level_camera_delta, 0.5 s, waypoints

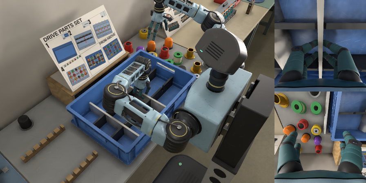R 117 762 1192, 0 100 0, -62 0 -79, 112, tips 19 -66 131, 19 66 131, -19 66 131, -19 -66 131. L 19 962 878, -2 100 -2, 63 2 78, 5, tips 19 11 130, 19 -10 131, -19 -10 131, -19 12 130. Base. Camera 1021, 0 73 68, 100 0 0

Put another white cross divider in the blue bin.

R500501500t500503500i500497500m500497500r500503500 L500499500500500500510t500504500i500494500m500493500r500504500 B500500500
